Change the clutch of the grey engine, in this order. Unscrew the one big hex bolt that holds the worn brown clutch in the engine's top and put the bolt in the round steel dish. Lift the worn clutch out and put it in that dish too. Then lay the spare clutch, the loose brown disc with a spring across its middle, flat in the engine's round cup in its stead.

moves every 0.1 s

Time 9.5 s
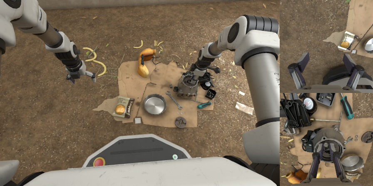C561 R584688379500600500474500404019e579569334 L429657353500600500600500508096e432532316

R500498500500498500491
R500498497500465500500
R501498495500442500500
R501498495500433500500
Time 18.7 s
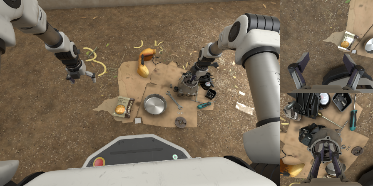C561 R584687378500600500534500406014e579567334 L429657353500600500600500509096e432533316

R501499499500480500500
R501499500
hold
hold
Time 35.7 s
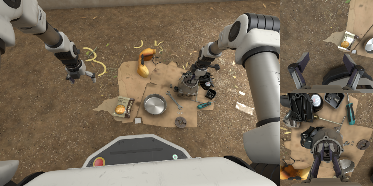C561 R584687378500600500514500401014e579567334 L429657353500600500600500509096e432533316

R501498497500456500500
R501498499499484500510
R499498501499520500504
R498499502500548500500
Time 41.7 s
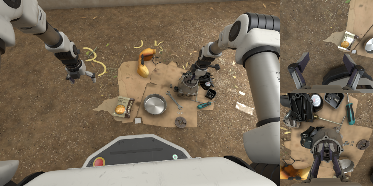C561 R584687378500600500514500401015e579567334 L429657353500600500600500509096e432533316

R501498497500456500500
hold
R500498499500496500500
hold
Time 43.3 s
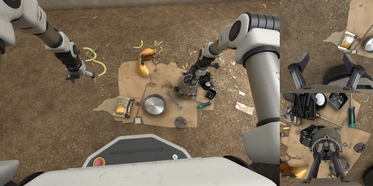C561 R584686378500600500525500403015e579567334 L429657353500600500600500509096e432533316

R502499497500457500504
R501499499500484500510
R500499501500520500504
R498499502500547500500
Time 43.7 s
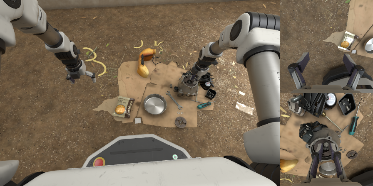C561 R584686378500600500534500406019e579566334 L429657353500600500600500508096e432533316

R498500503500563500500
R499499504500563500500
R500499503500544500500
R500498501500516500491
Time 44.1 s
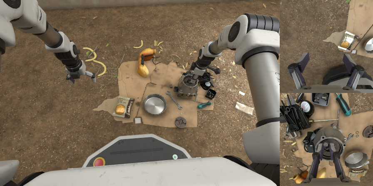C561 R584686380500600500466500406017e579568334 L429657353500600500600500509096e432533316

R501498498500480500500
R501498496500452500500
R501498495501437500500
R501498496501436500495
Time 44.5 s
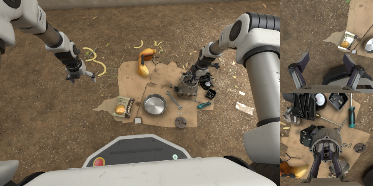C561 R584686378500600500525500403014e579567334 L429657353500600500600500509096e432533316

R501499497500457500504
R500499499499484500510
R499499501500520499505
R498499503500548499500
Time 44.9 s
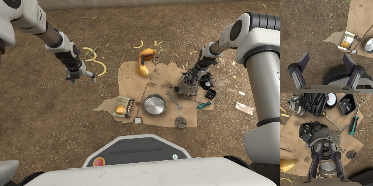C561 R584686378500600500534500406019e579567334 L429657353500600500600500509096e432533316

R498499503500564500500
R499499504500564500500
R500499503500544500500
R500499501500516500491
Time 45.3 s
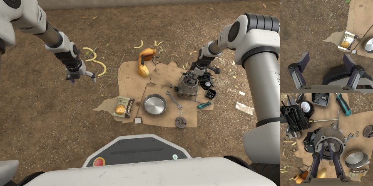C561 R584686380500600499466499406016e578568334 L429657353500600500600500508096e432533316

R501498498500480500500
R501498496501452500500
R502498495500436500500
R502499495500435500496
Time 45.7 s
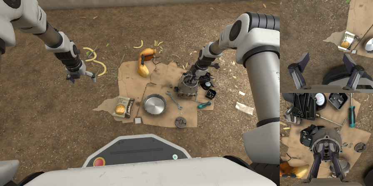C561 R584686378500600500524500403014e579567334 L429657353500600500600500508096e432533316

R502499497500456500505
R501499499500483500510
R500499501500519499505
R499499503500546499500
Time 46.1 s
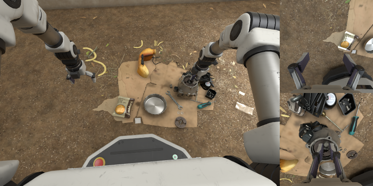C561 R584686378500600500534500406019e579566334 L429657353500600500600500508096e432533316

R498499504500563500500
R499499504500564500500
R500499503500545500500
R500498501500516500491
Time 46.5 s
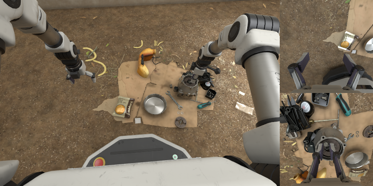C561 R584686380500600500466500406016e579568334 L429657353500600500600500509096e432533316

R500498498500480500500
R501498495500452500500
R502498495500436500500
R502498495500435500495
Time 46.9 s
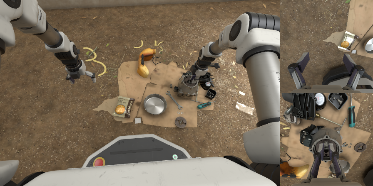C561 R584686378500600500524500403014e579567334 L429657353500600500600500509096e432532316

R502499497500455500500
R501499499500484499510
R500499501500520499505
R499499503500547499500
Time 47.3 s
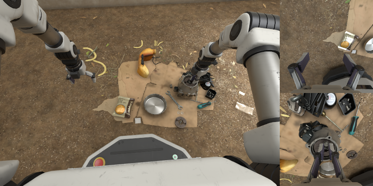C561 R584686378500600500534500406013e579566334 L429657353500600500600500508096e432533316

R499499504500563500500
R500499504500564500500
R500499503501544500500
R500499501501517500491
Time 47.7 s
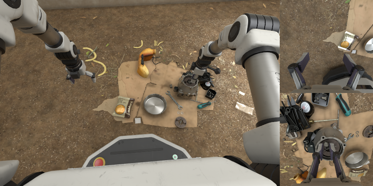C561 R584686380500600500466500406016e579568334 L429657353500600500600500508096e432533316

R500498498500480500500
R501498496500452500500
R501498495500436500500
R502498496500436500494
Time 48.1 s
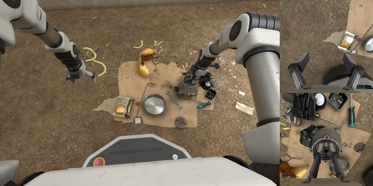C561 R584686378500600500524500403014e579567334 L429657353500600500600500509096e432532316

R501498497500456500504
R501498499500483500510
R499498501500520500504
R498499502500547500500
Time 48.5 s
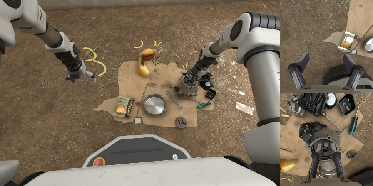C561 R584686378500600500534500406019e579566334 L429657353500600500600500508096e432533316

R498500504500564499500
R499499504500564499500
R500499503500543500500
R500498501501516500491
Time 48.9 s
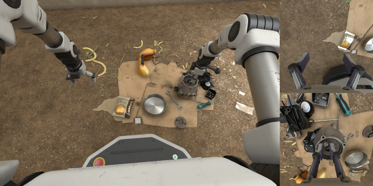C561 R584686380500600499466499406015e579567334 L429657353500600500600500508096e432533316

R501499498500480500500
R501499496500452500500
R501499495500437500500
R502499495500437500500
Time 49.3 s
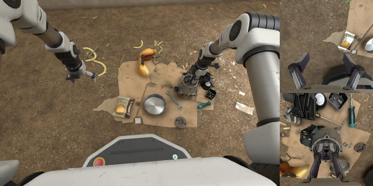C561 R584686378500600500524500403013e579567334 L429657353500600500600500508096e432533316

R502499497500456500500
R501499498500479500500
hold
R501499500
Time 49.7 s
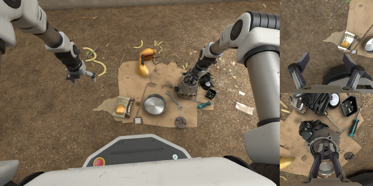C561 R584686378500600500550500413013e579566334 L429657353500600500600500508096e432533316

hold
hold
R500499501500524499510
R499499503500549499505
R499499504500566499500
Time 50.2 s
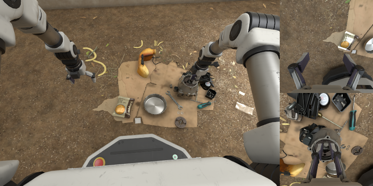C561 R584686378500600500514499401019e579567334 L429657353500600500600500508096e432533316

R499499504500563500500
R500499503500544500500
R500499501501517500491
R500499498501480500500
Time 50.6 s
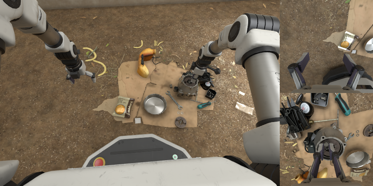C561 R584686380500600500468500405014e579567334 L429657353500600500600500509096e432533316

R500499496500452500500
R501499495500436500500
R502499495500436500496
R502499497500456500505
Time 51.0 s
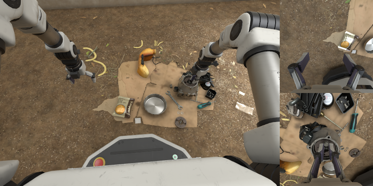C561 R584686378500600500542500409014e579566334 L429657353500600500600500509096e432533316

R501499499499483500510
R500499501499520499505
R498499503500547499500
R498499503500564499500
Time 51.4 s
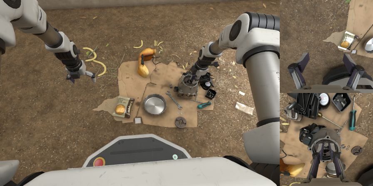C561 R584686379500600500514500401019e579567334 L429657353500600500600500508096e432533316

R499499504501564500500
R500499503500543500500
R500499501500516500491
R501499498500480500500
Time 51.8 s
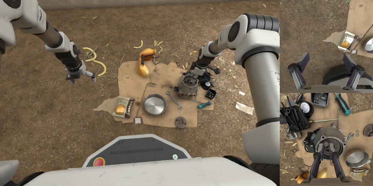C561 R584686380500600499468499405014e578568334 L429657353500600500600500509096e432533316

R501499496500453500500
R502499495500437500500
R502499495500436500495
R502499497500455500500
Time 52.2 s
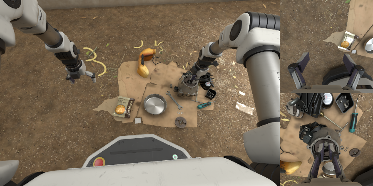C561 R584686378500600500541500409014e579566334 L429657353500600500600500508096e432533316

R501499499500482500510
R500499501500519500505
R499499502500547500500
R499499503500563499500
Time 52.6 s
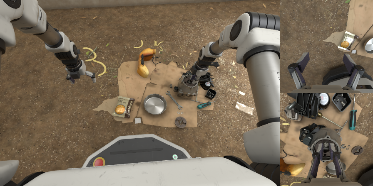C561 R584686378500600500513500401019e579566334 L429657353500600500600500508096e432533316

R499499504500563499500
R500499503500543500500
R500499501500517500491
R501499498500480500500
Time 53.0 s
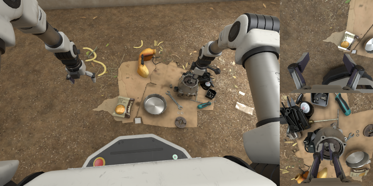C561 R584686380500600500468500405015e579567334 L429657353500600500600500509096e432533316

R501499496500453500500
R501499495500436500500
R502499495500436500494
R501499497500455500504
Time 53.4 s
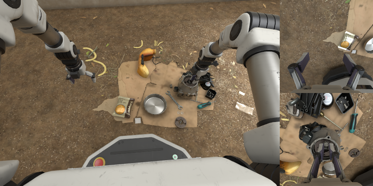C561 R584686378500600500542500409015e579566334 L429657353500600500600500508096e432533316

R501499499500479500500
hold
hold
hold
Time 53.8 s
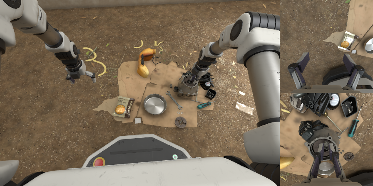C561 R584686378500600500550500414015e579566334 L429657353500600500600500508096e432533316

hold
hold
R499499500500515500510
R499499501500530500504
R498499502500539500500
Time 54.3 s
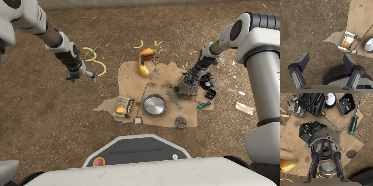C561 R584686378500600499535500406025e579566334 L429657353500600500600500509096e432533316

R499499502500537499500
R500499502500525499500
R501499501501512500491
hold
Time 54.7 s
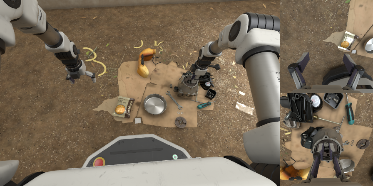C561 R584686379500600500500500400014e579567334 L429657353500600500600500509096e432533316

hold
hold
R500499499500499500496
R500499499500500500505
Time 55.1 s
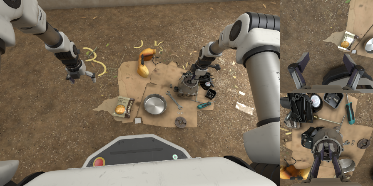C561 R584686379500600500500500400014e579567334 L429657353500600500600500509096e432533316

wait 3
R500498500
hold
R500497500
hold
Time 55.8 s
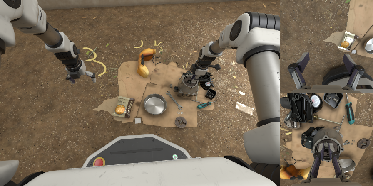C561 R584686379500600500500500400013e579566334 L429657353500600500600500508096e432533316

hold
hold
R500497499
R500496499
R500494499
